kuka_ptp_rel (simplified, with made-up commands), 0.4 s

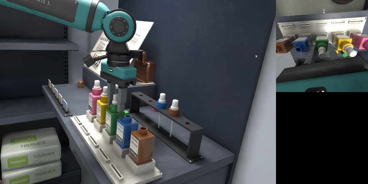R joints 9 5 98 0 77 -42, 697 -101 924, 0 0 -100, -54 84 0, 39. Camera 650 -708 1165, 17 94 -31, 99 -15 9

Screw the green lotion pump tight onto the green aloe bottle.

PTP_REL {A1 -0.05, A2 -0.02, A3 -0.05, A4 -0.20, A5 0.01, A6 -15.46}
GRIP(31.7)
